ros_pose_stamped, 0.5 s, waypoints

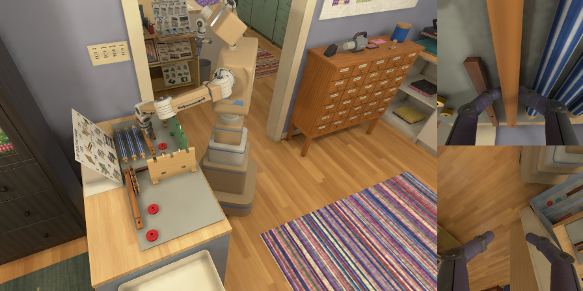R 309 -350 299, 17 0 -99, 0 100 0, 50, tips 0 -34 146, 0 33 147. L 508 256 32, 26 -33 -91, 79 61 0, 18, tips 0 18 146, 0 -17 147. Base. Camera -142 1394 1116, 11 -72 -69, -98 -18 3
right_pose: {position: {x: 0.3085, y: -0.3497, z: 0.2990}, orientation: {x: -0.002, y: 0.996, z: 0.000, w: 0.084}}
right_gripper: {position: 0.0498}
right_thumb: {thumb_x: 0.0000, thumb_y: -0.0336, thumb_z: 0.1458}
right_index: {index_x: 0.0000, index_y: 0.0328, index_z: 0.1466}
left_pose: {position: {x: 0.5083, y: 0.2561, z: 0.0325}, orientation: {x: 0.432, y: 0.876, z: -0.095, w: 0.195}}
left_gripper: {position: 0.0177}
left_thumb: {thumb_x: 0.0000, thumb_y: 0.0176, thumb_z: 0.1458}
left_index: {index_x: 0.0000, index_y: -0.0167, index_z: 0.1466}
base: {forward: 0.0000, left: 0.0000, turn_left: 0.000}

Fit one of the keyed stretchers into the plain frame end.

right_pose: {position: {x: 0.3085, y: -0.3496, z: 0.2991}, orientation: {x: -0.002, y: 0.996, z: 0.000, w: 0.084}}
right_gripper: {position: 0.0504}
right_thumb: {thumb_x: 0.0000, thumb_y: -0.0342, thumb_z: 0.1460}
right_index: {index_x: 0.0000, index_y: 0.0332, index_z: 0.1467}
left_pose: {position: {x: 0.5071, y: 0.2560, z: 0.0761}, orientation: {x: 0.432, y: 0.876, z: -0.095, w: 0.196}}
left_gripper: {position: 0.0021}
left_thumb: {thumb_x: 0.0000, thumb_y: -0.0118, thumb_z: 0.1292}
left_index: {index_x: 0.0000, index_y: 0.0247, index_z: 0.1191}
